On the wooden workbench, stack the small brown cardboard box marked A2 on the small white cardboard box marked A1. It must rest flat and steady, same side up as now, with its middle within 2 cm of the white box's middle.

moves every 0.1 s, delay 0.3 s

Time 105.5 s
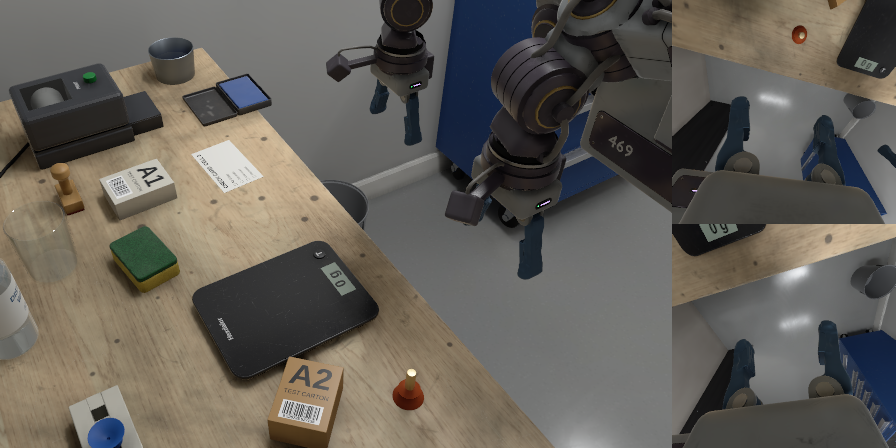C544 R521638442500600500450500586072e562537432 L542622368500600500450500586072e590551336

hold
B504499500
B515495500
B530489500
B543485500
B551482500
B555481500
B554481500
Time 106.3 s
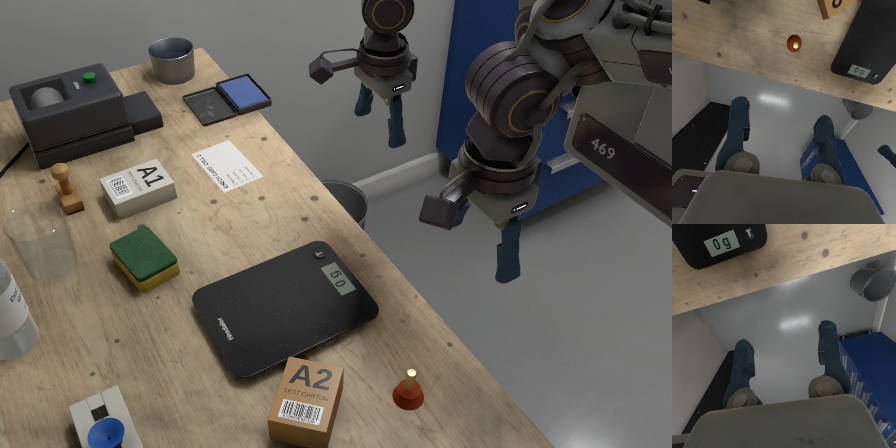C544 R513638441500600500450500586072e556537431 L533622366500600500450500586072e584551335

B548483500
B537486500
B523491500
B509497500
hold
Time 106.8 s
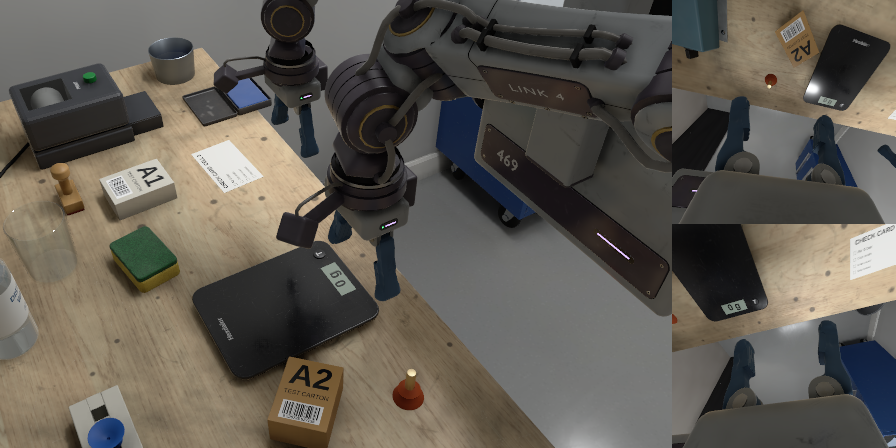C544 R484638435500600500450500586072e527537426 L505622361500600500450500586072e555551330

hold
hold
hold
hold
R492503487500496501500e494505484 L510500483
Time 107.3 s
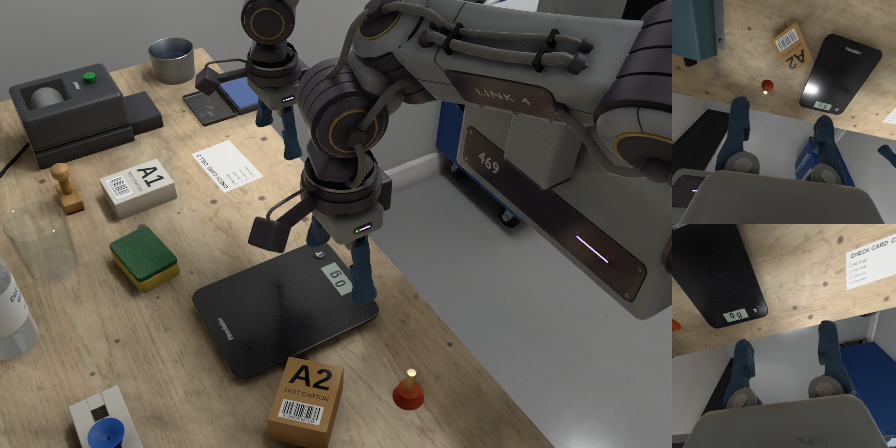C544 R481638435500600500450500586072e521537425 L501622360500600500450500586072e549551328

R486506471501491501500e490508473 L519500466
R486511452502486502500e490511466 L527500452
R491514438502483502500e494510468 L530500447
R499516432502481502500e500510469 L532500446
R506517428501480502500e500509476 L532500445
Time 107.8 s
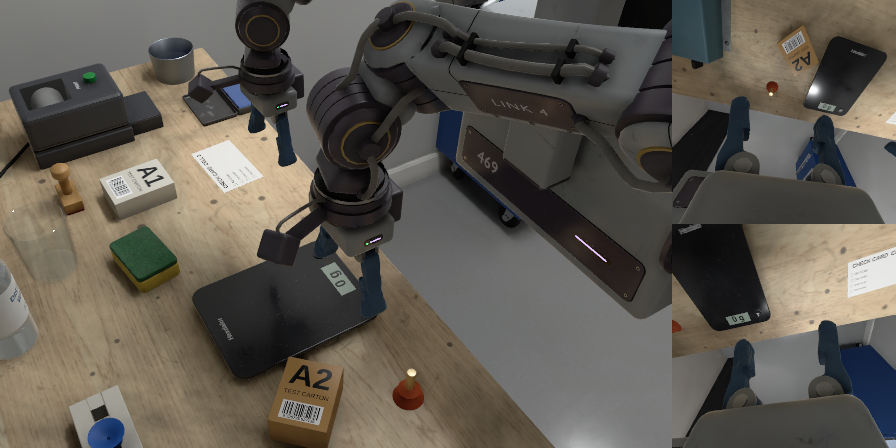C544 R478639430499600501445499584072e520538421 L504622354500600500450500586072e551550325

R512519427501480503500e498507483 L532500445
R516519428501480503500e492507489 L532500445
R518520429501480503500e487509489 L533500446
R519521429501479503500e482513486 L531500448
R520523429501479503500e479519481 L523501462
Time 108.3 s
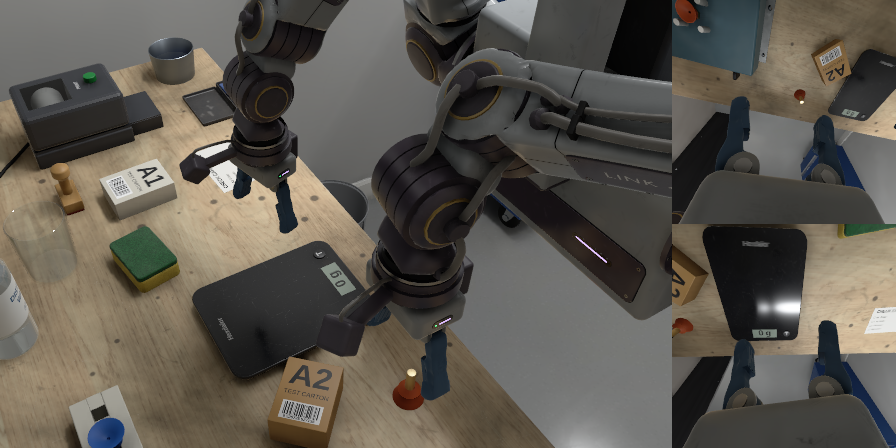C544 R478646403496600504426495567072e518542410 L516622333499600500450499586072e565549307

R521525430501480503500e477524476
R521528432501480503500e477531471
R521531436500480503500e479536467
R518532444500482502500e481538469
R514531456500485502500e483537473
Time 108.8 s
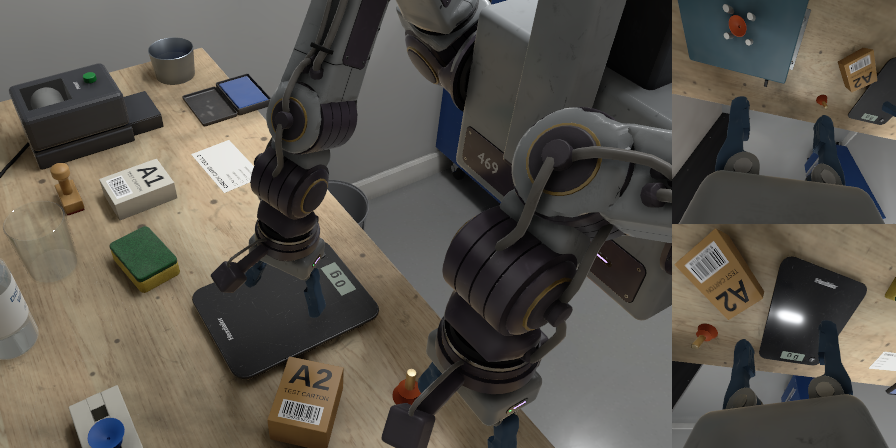C544 R486655376491599505410490543072e511548403 L526622317500600500450500586072e578551297

R508522472e488527482
hold
L500500500
hold
hold
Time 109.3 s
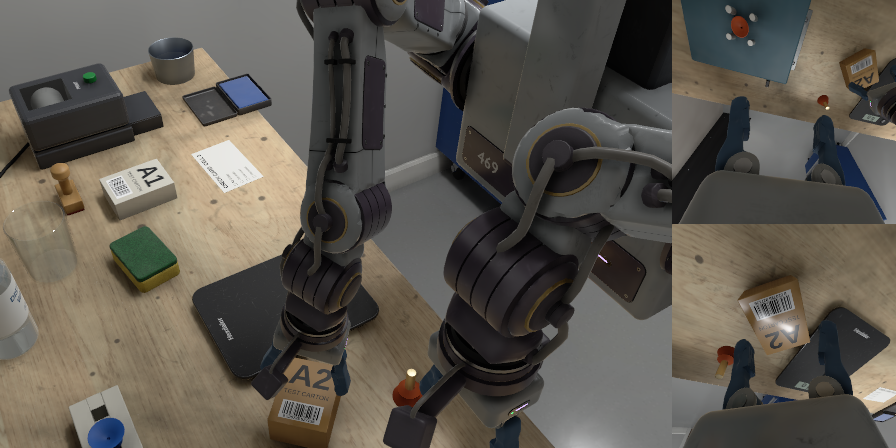C544 R491666357488599503404488524072e504562391 L526622317500600500450500586072e578550297

R501513501500499500500e491512498
R502525502e483522497
R500526503500499499500e479524499
R497518503499500497500e479518505
R497510502498500492500e478512511
R498507501497500488500
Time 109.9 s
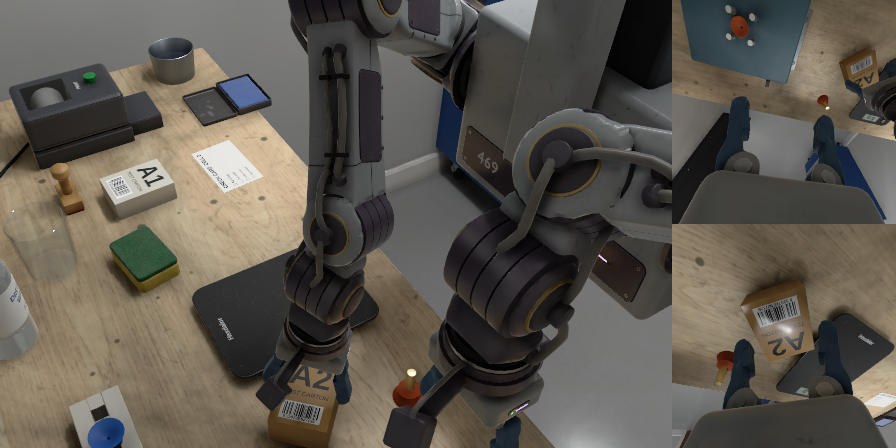C544 R492670357488599503403487523072e501566390 L526622317500600500450500586072e578550297

R499504500497500490500
R499502500498500494500
R500501500
hold
hold
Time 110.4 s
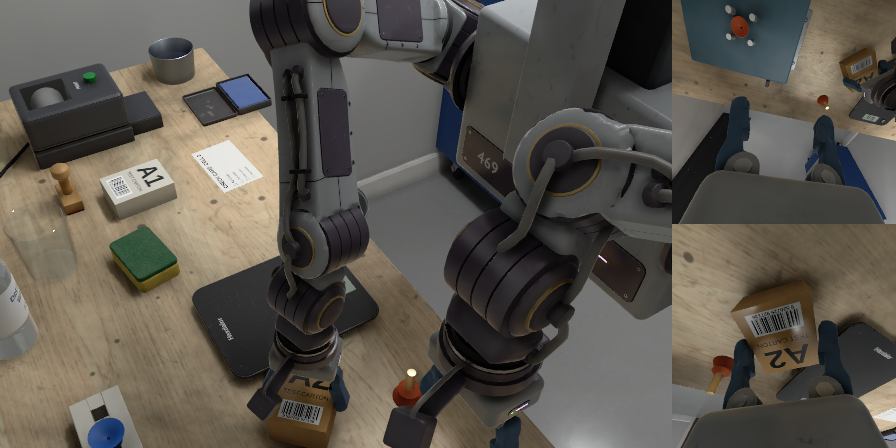C544 R491675357498600501403498523072e493571393 L526622317500600500450500586072e578550297

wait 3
R501500500
hold
hold
R501500500500500500460
R500500500500500500460
R500500500500500500460
R500500500500500500460
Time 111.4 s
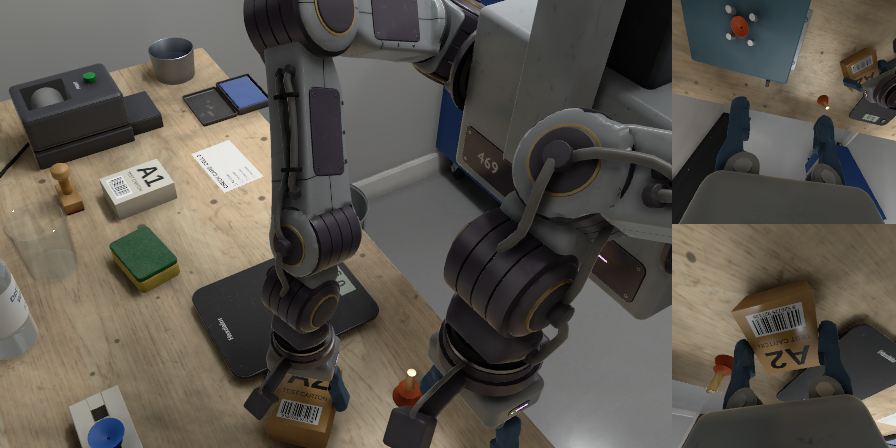C544 R491676357500600500403500523072e492572394 L526622317500600500450500586072e578550297

R500500500500500500490
R500500500500500500490
R500494500500500500490
R500484501
R496469505500502500500
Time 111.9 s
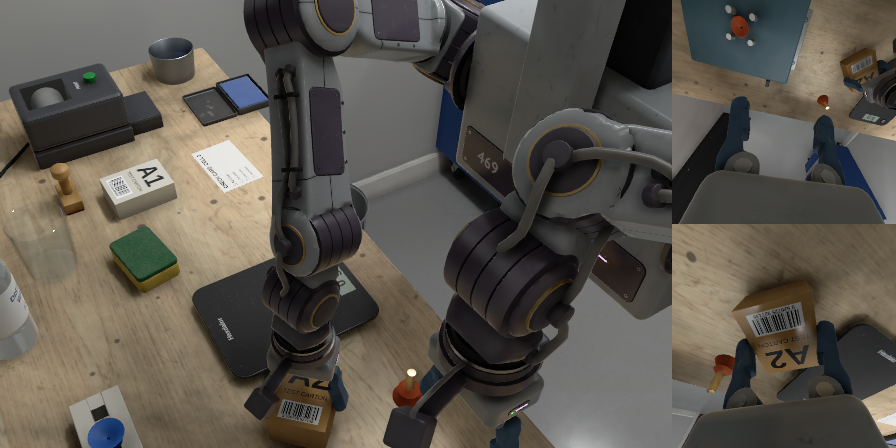C544 R491676357500600500403500523068e492572394 L526622317500600500450500586072e578550297

R490455513500505500500
R481451524500508500500
R473456536500511499500
R466468546501512499500
R462482553501512499500
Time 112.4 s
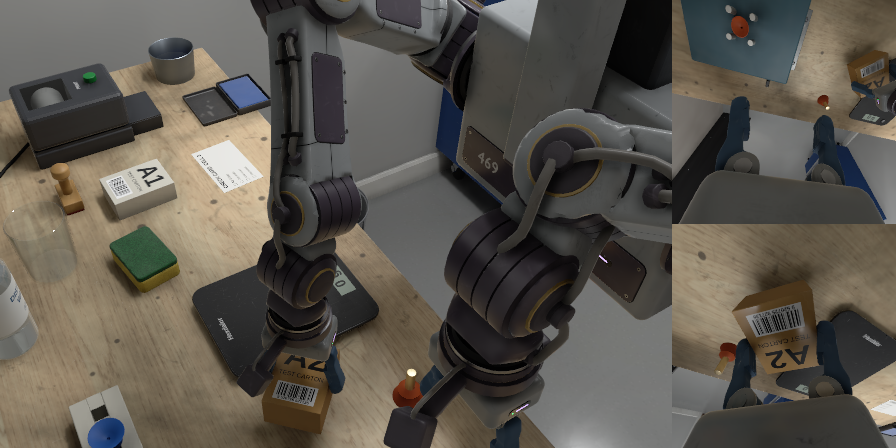C544 R490666360499600499403500526068e493566398 L526622317500600500450500586072e578550297

R460492556501512500500
R459498558500512500500
R458500558500512500500
R457500559500512500500
R457500558501512500500
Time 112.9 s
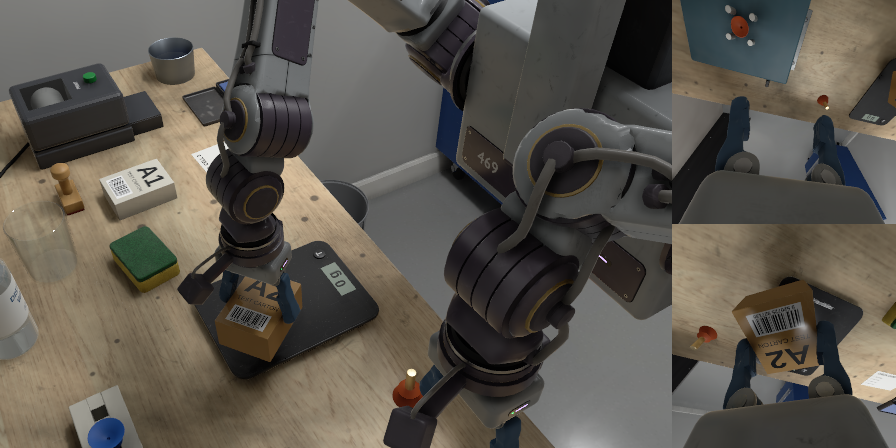C544 R476656378500600500408500540068e490556416 L526622317500600500450500586072e579550297

R458500558501512500500e493505538
R458500558501512500500
R458500559500512501500
R457500559500512501500
R458500559501512501500
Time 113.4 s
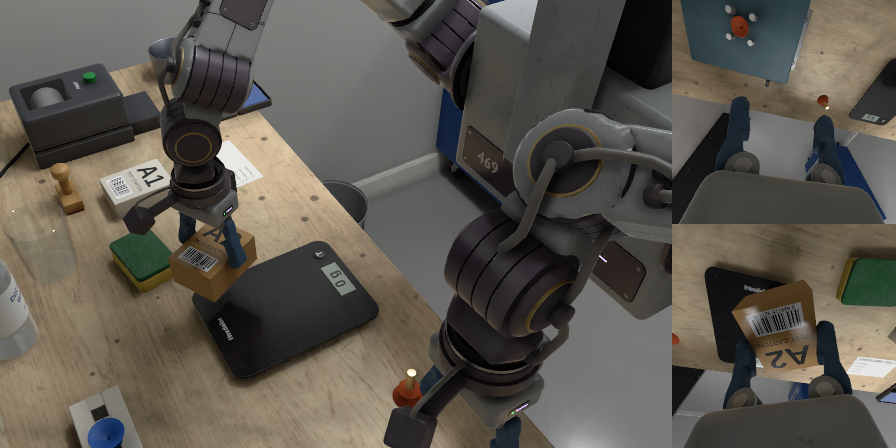C544 R461656399500600499415501553068e487556433 L526622317500600500450500586072e579550297

R457500558501512500500
R457500558501512500500
R457500558501512500500
R457500559501512501500
R457501559501512501500
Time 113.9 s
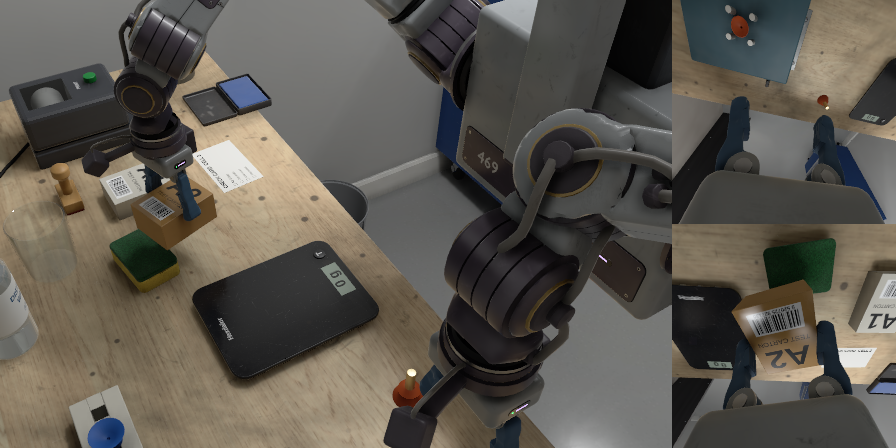C544 R442656424501600499426501568068e485560444 L526622317500600500450500586072e579550297

R457503559500512501500
R461506553500511501500
R467512545501510501500
R477513532501507501500
R486510518
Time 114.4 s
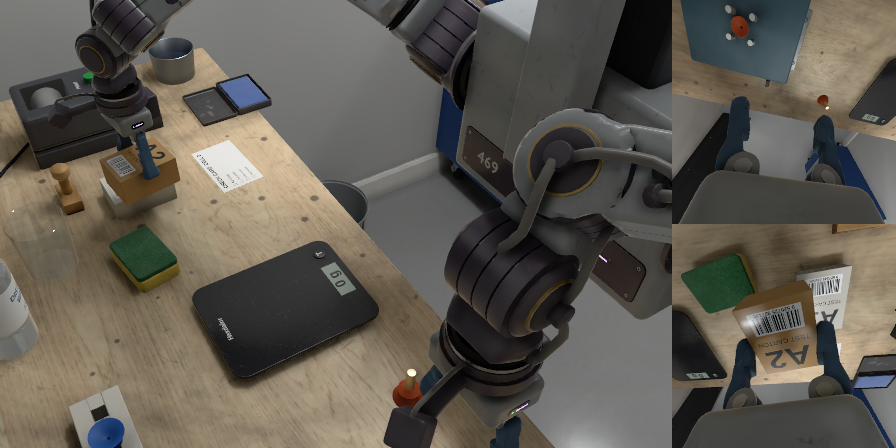C544 R425656447501600499438501579068e480568448 L526622317500600500450500586072e579550297

hold
hold
hold
hold
hold
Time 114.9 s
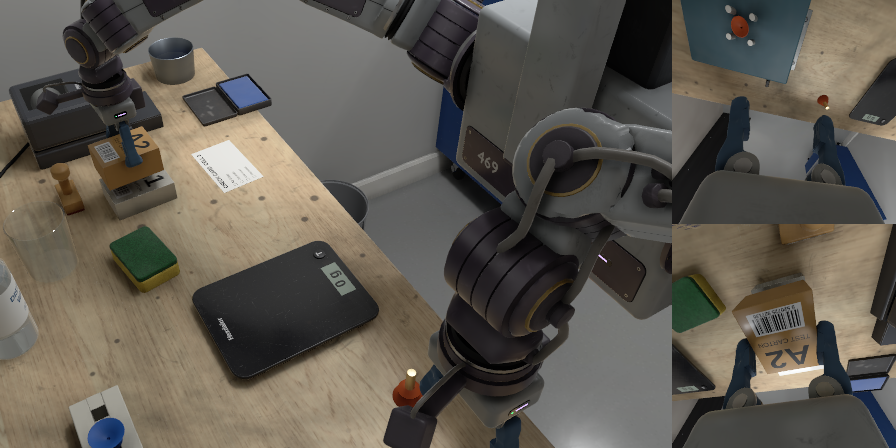C544 R418660457500600500445500583068e476578449 L526622317500600500450500586072e578550297

hold
R503510502500501500500
R505520504500502500500
R505522504
R503517502500501501500
hold
R500504500
R500502500
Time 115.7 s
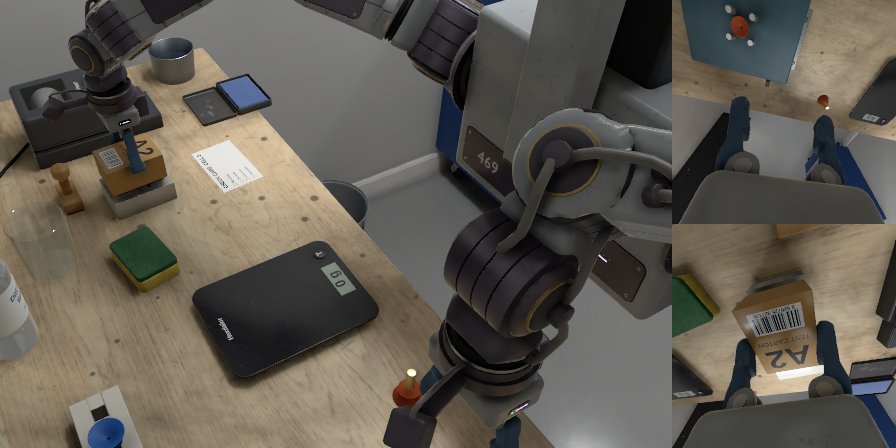C544 R419664458500600500446500584068e475580450 L526622317500600500450500586072e578550297

hold
hold
R500501500500500500514
hold
hold
R500500500
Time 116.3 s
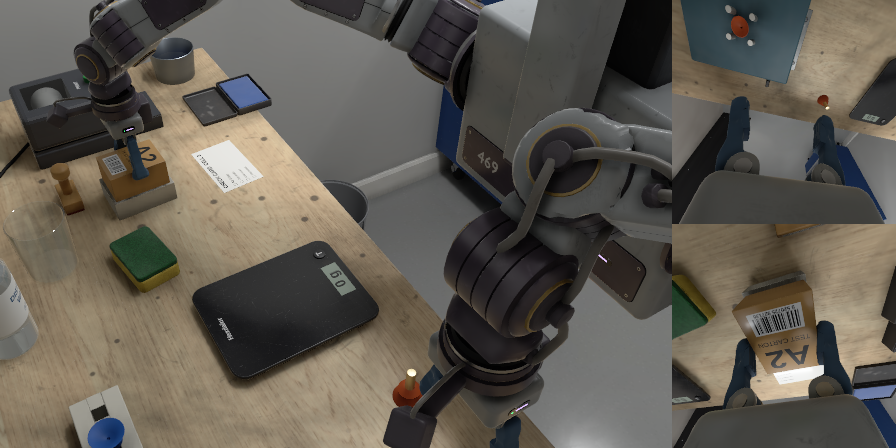C544 R419667458500600500446500584068e475581451 L526622317500600500450500586072e578550297

R500499500
R500494500
R500486500
R502469499
R505452498
